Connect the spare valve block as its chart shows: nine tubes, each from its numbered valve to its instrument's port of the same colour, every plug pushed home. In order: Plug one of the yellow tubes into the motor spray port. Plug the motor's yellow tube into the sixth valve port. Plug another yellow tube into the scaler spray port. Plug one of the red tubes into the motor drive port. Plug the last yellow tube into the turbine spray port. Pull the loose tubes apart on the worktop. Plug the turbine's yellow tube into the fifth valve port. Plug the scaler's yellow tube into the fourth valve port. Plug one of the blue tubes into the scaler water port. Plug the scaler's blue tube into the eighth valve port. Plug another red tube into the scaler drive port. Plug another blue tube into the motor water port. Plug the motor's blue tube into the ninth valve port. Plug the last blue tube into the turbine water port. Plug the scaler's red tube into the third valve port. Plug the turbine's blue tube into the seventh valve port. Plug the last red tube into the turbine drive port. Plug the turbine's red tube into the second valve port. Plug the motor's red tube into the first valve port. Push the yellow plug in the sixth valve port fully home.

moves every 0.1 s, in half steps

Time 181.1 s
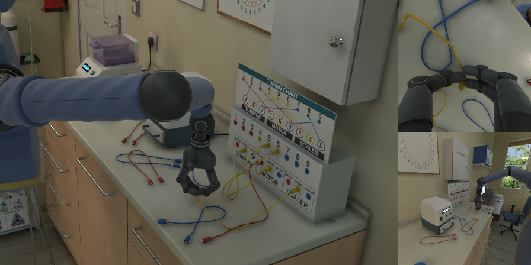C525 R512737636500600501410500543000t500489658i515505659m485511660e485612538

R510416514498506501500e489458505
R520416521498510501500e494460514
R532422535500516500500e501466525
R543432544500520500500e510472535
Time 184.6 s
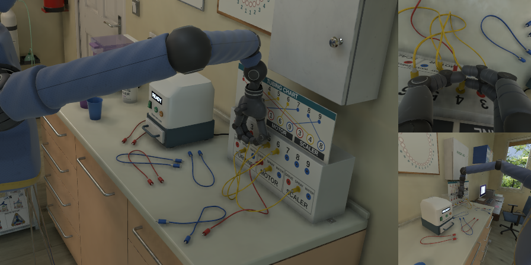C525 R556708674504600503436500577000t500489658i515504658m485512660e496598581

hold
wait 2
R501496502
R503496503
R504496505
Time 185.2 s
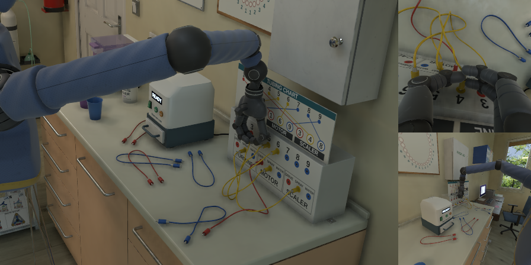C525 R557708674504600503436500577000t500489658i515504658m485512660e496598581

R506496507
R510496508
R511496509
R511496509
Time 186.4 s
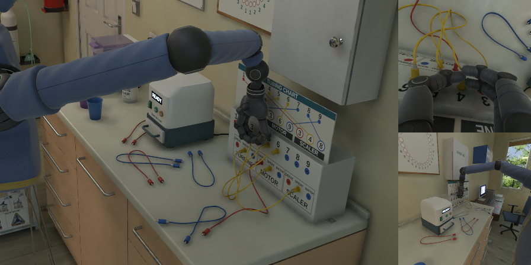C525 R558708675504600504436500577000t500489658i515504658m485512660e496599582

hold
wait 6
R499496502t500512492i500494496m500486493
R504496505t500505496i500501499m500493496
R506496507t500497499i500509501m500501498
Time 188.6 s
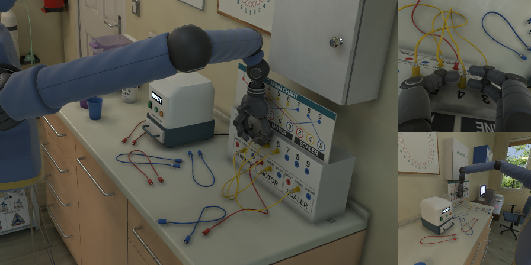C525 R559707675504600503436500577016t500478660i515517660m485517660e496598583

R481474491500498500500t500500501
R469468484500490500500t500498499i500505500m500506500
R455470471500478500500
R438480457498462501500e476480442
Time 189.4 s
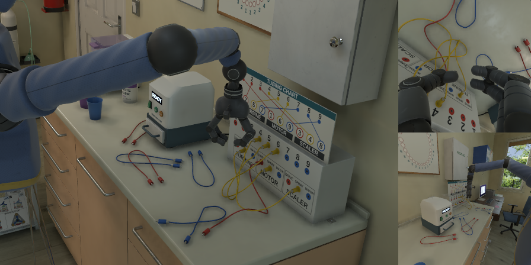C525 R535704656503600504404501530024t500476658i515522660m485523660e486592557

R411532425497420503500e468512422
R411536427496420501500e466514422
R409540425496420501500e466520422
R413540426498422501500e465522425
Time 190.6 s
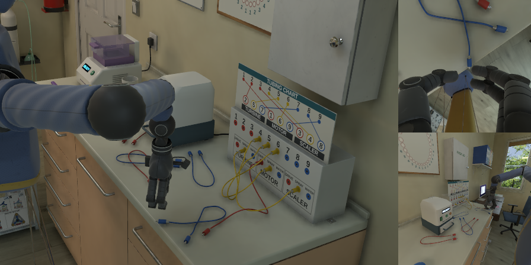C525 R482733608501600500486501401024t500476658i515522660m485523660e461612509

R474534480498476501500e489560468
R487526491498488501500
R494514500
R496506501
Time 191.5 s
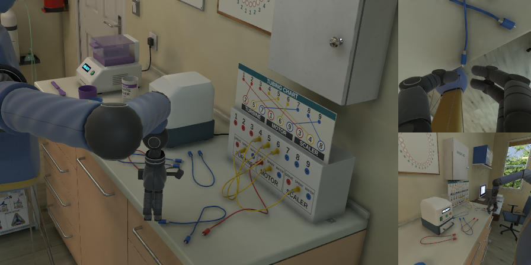C525 R479739605500600500498500400024t500476658i515522660m485523660e460620505

R505500503t500501500i500499500m500499500
R516502504t500505498i500496498m500496498
R530506502t500502500i500498500m500499500
R540512502502502499500t500505498i500495498m500496498
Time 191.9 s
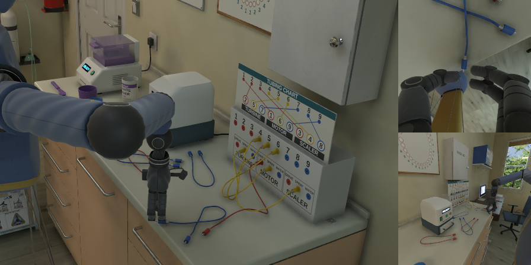C525 R483740605500600500498500400019t500479657i515520659m485520659e462620507

R538516502t500499501i500500501m500500501
R530516502500502500500t500503499i500497499m500497499
R517516502t500499501i500500501m500500501
R505518503t500503499i500497499m500497499
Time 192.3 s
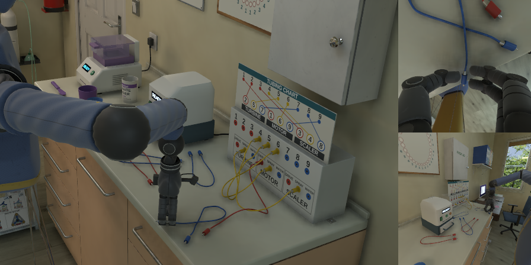C525 R490745606500600500496500400015t500481657i515518659m485519659e464621508

R499516502t500499501i500501501m500501501e499524490
R498512501e496528486
R498506501i500502501m500501501e497522490
R496502501t500499501
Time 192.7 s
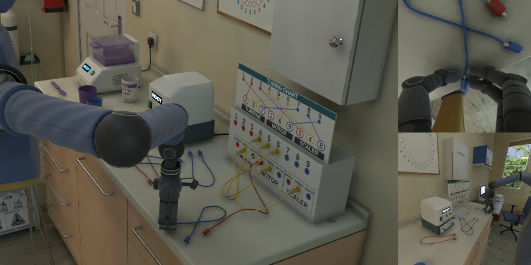C525 R490748606500600500496500400016t500480658i515518660m485519660e465625508

hold
hold
R499496502t500504500i500496500m500496500
Rt500505500i500495500m500495500
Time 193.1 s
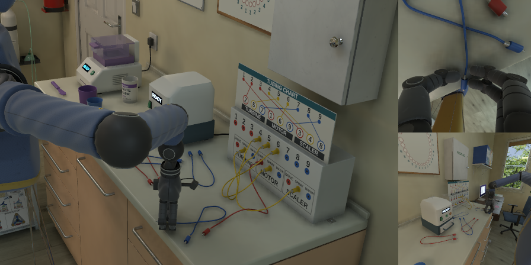C525 R490748606500600500496500400014t500481659i515517660m485518660e465626508

Rt500505500i500495500
Rt500504500i500495500m500495500
Rt500503500i500495500m500495500
Rt500503500i500495500m500495500
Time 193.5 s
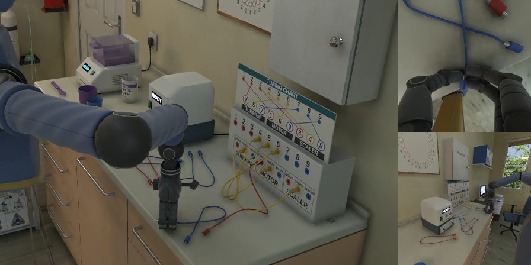C525 R490748606500600500496500400004t500486659i515511660m485513660e465626508

Rt500498500i500495500m500501500
Ri500495500
Ri500494499
Ri500494500
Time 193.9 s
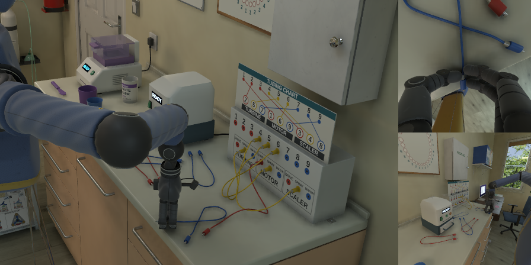C525 R490748606500600500496500400004t500483659i515506660m485514660e465626508

Rt500504498i500498498m500497499
Rt500505498
Rm500496499
Ri500499499
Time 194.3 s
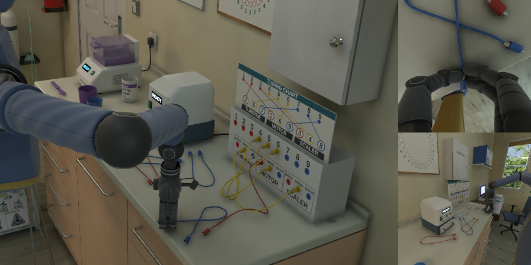C525 R490748606500600500496500400002t500486658i515507660m485513660e465626508

hold
hold
R498492501
R498484501
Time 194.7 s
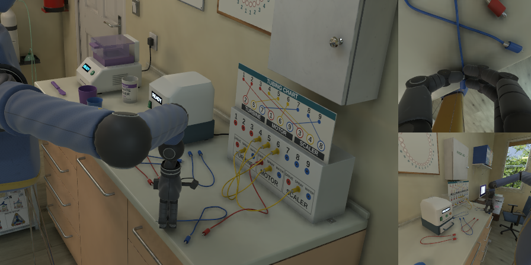C525 R490747605500600500496500400001t500486658i515507660m485512660e465625508

R496470501t500503499i500497499
R496454501t500504498m500497498
R500436500500502500500i500497498
R506422500500506500500t500505498i500496498m500496498e481476493
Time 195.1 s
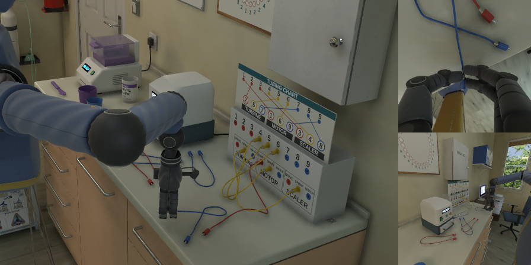C525 R490736605500600501495501400000t500486658i515506660m485512660e462623506

R520420499498518501500t500505497e483468492
R536426494499534502500t500506497i500496498m500495498e489476499
R556438491499552502500i500495498e496484501
R573448486499566502500t500507496i500495497e502486506
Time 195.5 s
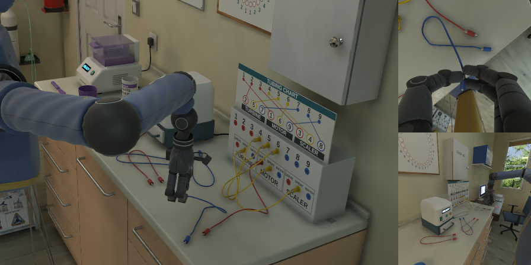C525 R500722604500600501465501406000t500487658i515505660m485512660e460617505

R581456486501574502500m500494497e508490512
R589458486500578500500t500508496i500494497m500493497e510488514
R589462486500580500500e513486517
R588464486500582500500t500509495i500494496m500492496e515476525
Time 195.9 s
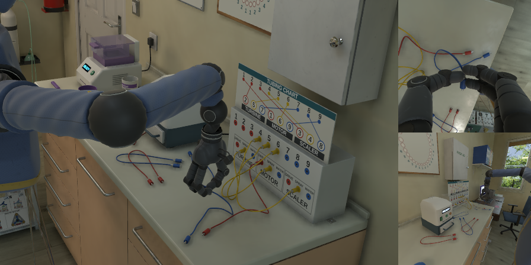C525 R520713600498600502418500443000t500487659i515505660m485512660e462614509

R592466487500582500500i500493495e517464531
R593468491500582500500t500510494m500491496e522472533
R593472493499580498500i500493496e526484534
R593478497499580498500i500492496m500490496e531494537
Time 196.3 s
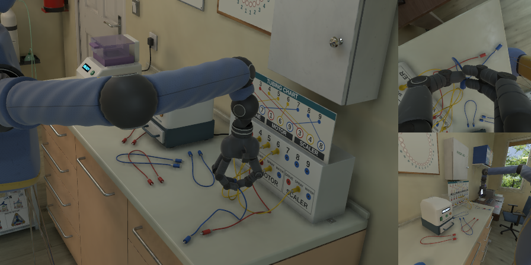C525 R541707598499600504400499501000t500487659i515504660m485512660e466607516

R594488503501578498500t500511493i500492495m500490495e536500542
R594500510501574498500e542504549
R590512517499568496500t500512492i500491494m500489494e546506554
R587522524499564496500
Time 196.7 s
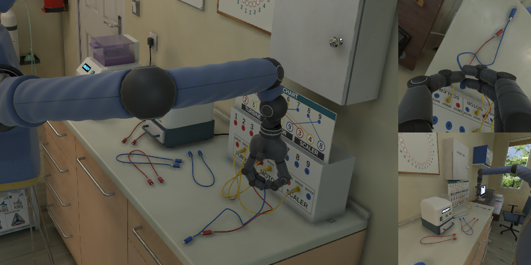C525 R562709601501600504416499554000t500487659i515504660m485512660e475606528

R581532532499556496500
R576540535499550496500t500514492i500490494m500488494
R566544536501540496500
R555544535501530496500t500514490i500490493m500487493
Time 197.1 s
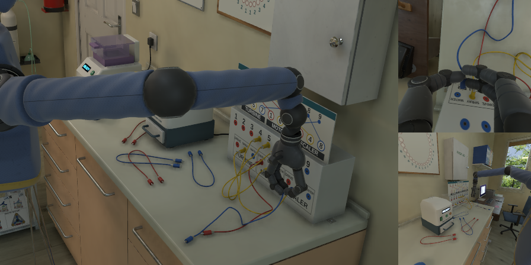C525 R579718608503600503440499580000t500488659i515504660m485512661e486611542

R543540528499520498500e535526551
R536534525499512498500e529522546
R524526518e521522532
R514520513e514518521
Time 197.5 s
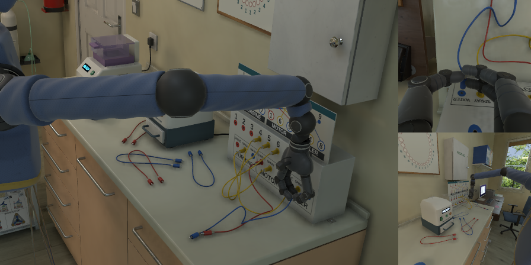C525 R586725612503600503446500584000t500488659i515504660m485512660e492615551

R508512508
R504504505
R499500504501500498500
hold
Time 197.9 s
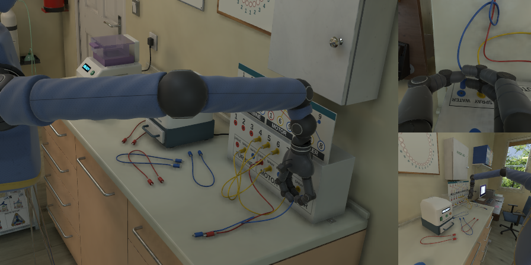C525 R587727613504600503446500584000t500488659i515504660m485512661e493616553

R498496501
R498496501
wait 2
R501498502
R505500503
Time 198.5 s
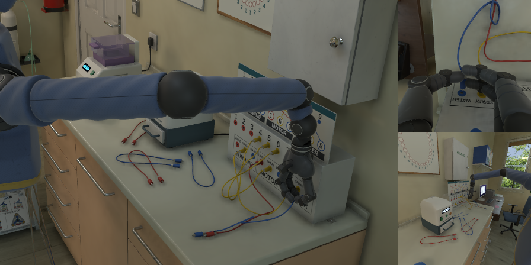C525 R588727613505600503446500584000t500488659i515504660m485512661e493617553

R508500506
R508500506498498499500
R506498507
R506496507
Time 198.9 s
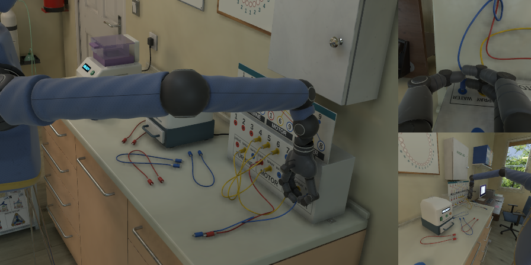C525 R590728614505600502445501584000t500488659i515503660m485512661e494617555

R505496505
R504496505
hold
hold
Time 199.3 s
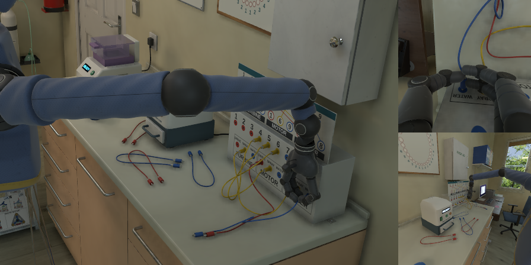C525 R591728615505600502445501584000t500488659i515503660m485512661e495617557

hold
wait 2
R501496504502502499500
R504496505
R505496505
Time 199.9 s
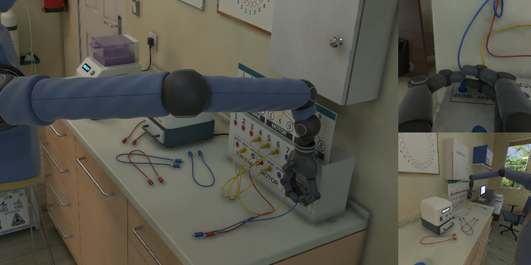C525 R591728615505600503446500584000t500488659i515503660m485512661e495618557

R508496506
R511494509
R511494509
R510496508
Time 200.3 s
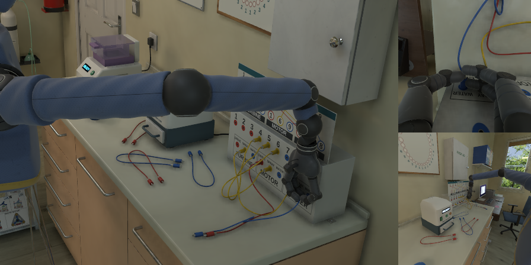C525 R593728616505600503446500584000t500488659i515503659m485512661e496618559

hold
hold
R498498501
hold
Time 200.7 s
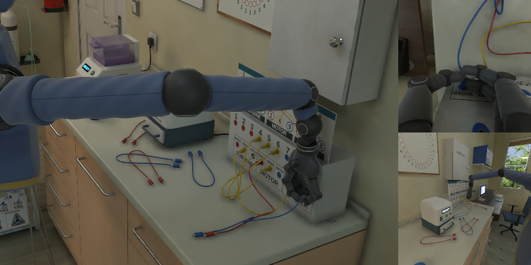C525 R593728616505600503446500584000t500488659i515503659m485512661e496618558

hold
hold
R496496501
hold
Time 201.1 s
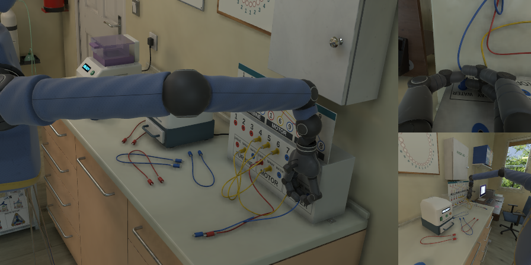C525 R593728616505600503446500584000t500488659i515503659m485512661e496618558

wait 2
Rt500515491i500489494m500486493
R501496502t500512492i500492495m500488494
R505496505t500505496i500501498m500495497
R506496507t500496499i500510500m500502499
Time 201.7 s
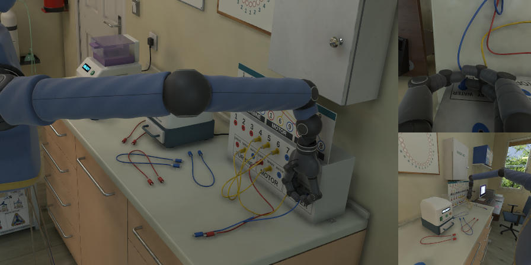C525 R593728616505600503446500584000t500488659i515504660m485513661e496618558

Rt500494500i500513500m500504499
R505496505t500493500i500512501m500504500
Rt500493501i500507501m500504500
Ri500502501m500504501
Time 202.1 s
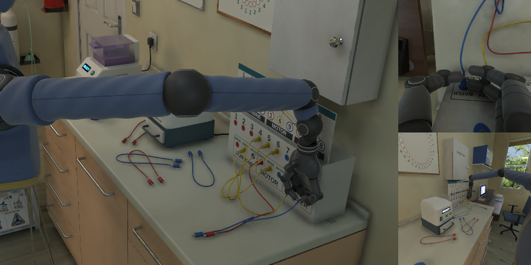C525 R593728616505600503446500584010t500484657i515517660m485515659e496618559

Rt500494502
R499496502t500499501i500499500m500501501
R494496500t500502500
R491496498
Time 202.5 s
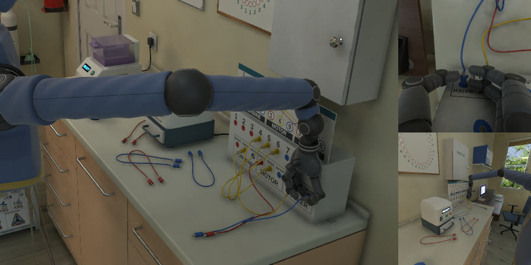C525 R594728617505600504446500584015t500480659i515517660m485517660e496618559

R491496498
R491492498
R491486498
R489476497m500499500
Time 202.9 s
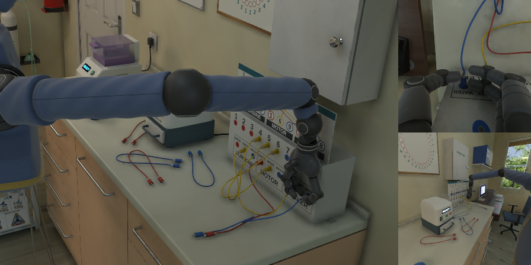C525 R593727616505600503446500584013t500482659i515517660m485517660e495617558

R484466494500498500500t500499500i500501500m500501500
R472450489500492500500t500494500i500506500m500505500
R463434485500482500500
R454418484500468500500e474456472
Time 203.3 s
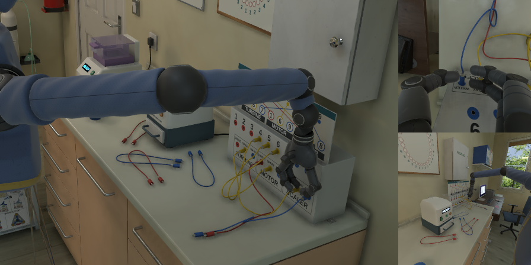C525 R588717613505600504440500580021t500477659i515521660m485521660e491612551

R443412482499456502500
R435416481499440502500
R428432478499428502500
R421456478497418503500e464472460
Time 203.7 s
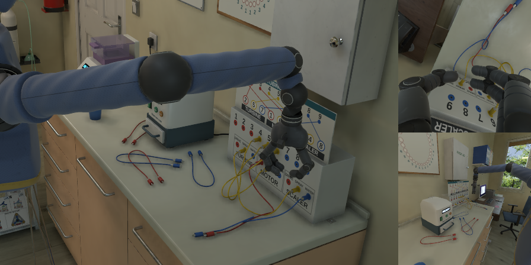C525 R574700609504600505412501548024t500476659i515523660m485522660e482602541

R413482476497412503500e463478456
R411504477497408503500e463492450
R410522475498408501500e465504447
R408538473498408501500e467514447
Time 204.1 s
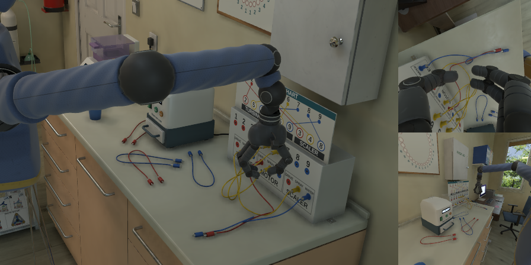C525 R556701603501600504402501482024t500476659i515523660m485522660e473599529

R408546473498408501500e467520447
R411550477498410501500e470524452
R411554477498408501500e470528452
R411554477498410501500e470532450
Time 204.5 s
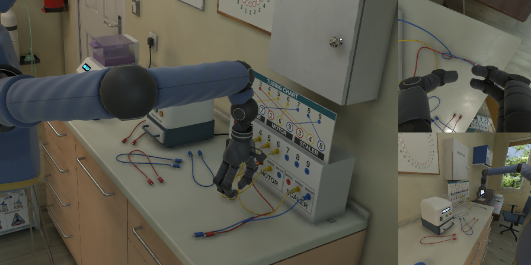C525 R537712597499600502437501423024t500476659i515523660m485522660e465603517

R408558475498408501500e467536447
R413558476499412498500e465540449
R413560476499412498500e463544448
R424554481500424500500e470556452
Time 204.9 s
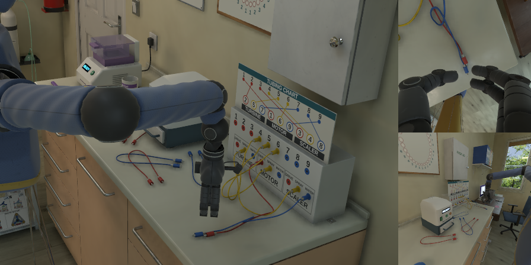C525 R518726591500600500500500400024t500476659i515523660m485522660e457611506

R440552485500440500500e478566458
R458546489500458500500
R476536494500476500500
R487524499500488500500
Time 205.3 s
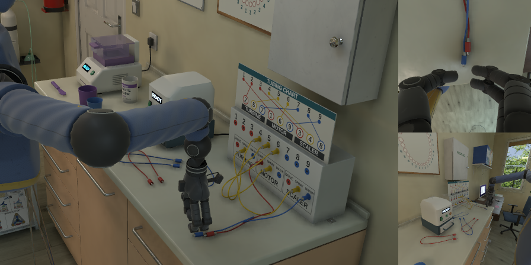C525 R508737588500600500534500406024t500476659i515523660m485522660e454621500

R494514502e501522496
R498504501e498520494
hold
hold
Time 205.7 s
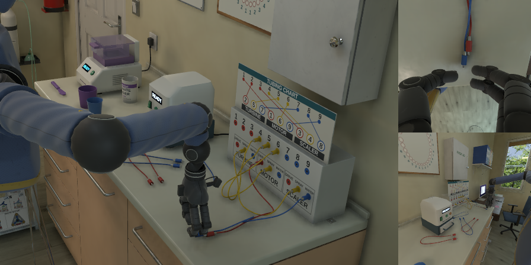C525 R508739588500600500536500407024t500476659i515523660m485522660e454624499

hold
hold
R499506504t500502500i500499500m500499500
R502514508i500498500
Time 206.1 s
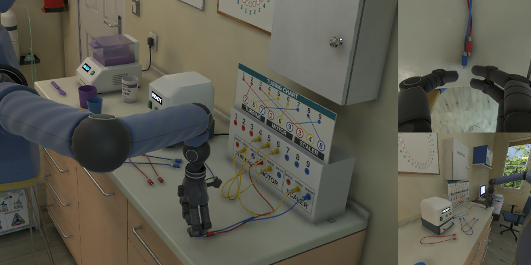C525 R508740588500600500535500407023t500477659i515522660m485522660e455624499

R503522510
R502526508e512520505
R499524504500500500500e505528496
R499518502e503526497
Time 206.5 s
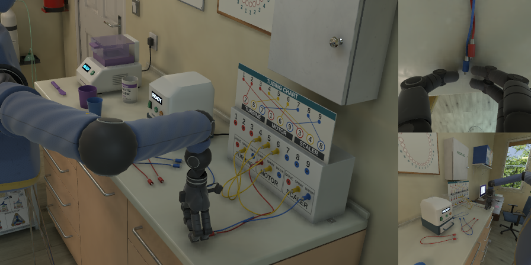C525 R509746589500600500535500406021t500478659i515521660m485521660e458626501

R503512503
R508504506
R517500508
R524498510
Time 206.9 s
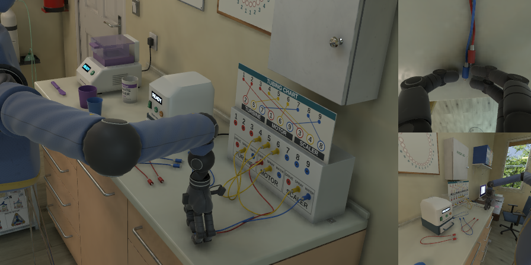C525 R512748591500600500536500407021t500478659i515521660m485521660e460627503

R525496510
R525496510
R524496510
R522496511
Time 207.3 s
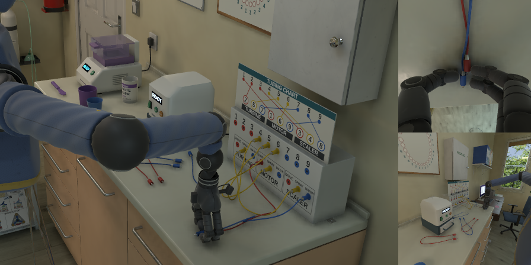C525 R518748593500600500535500406021t500478659i515521660m485521660e463626506

R514496506
R505498503
R493498498
R486498495
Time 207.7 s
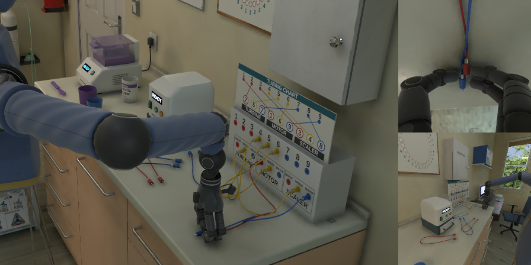C525 R519748593500600500535500406021t500478659i515521660m485521660e464626507

R487498497
R489498499
hold
R496498501
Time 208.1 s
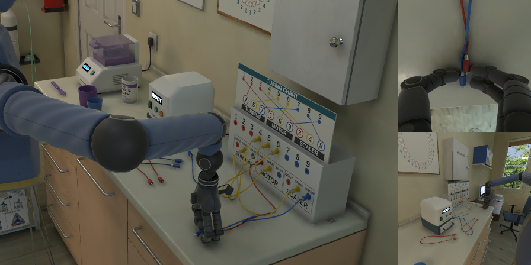C525 R518748592500600500536500407021t500478659i515521660m485521660e463627506

Rt500503500i500495500m500495500
Rt500504500
Rt500504500i500495500m500495500
Rt500499500i500500499m500495500
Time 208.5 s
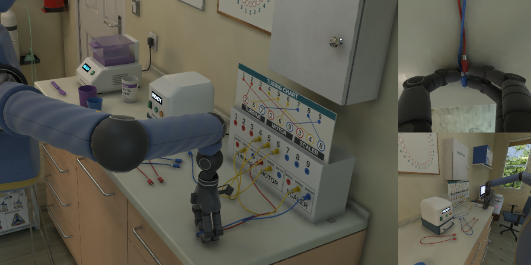C525 R518748592500600500535500407014t500481659i515517661m485517661e463627506

Rm500495500
Rt500502499i500497499m500498499
Rt500509495i500492497m500496497
Rt500514492i500488495m500493495
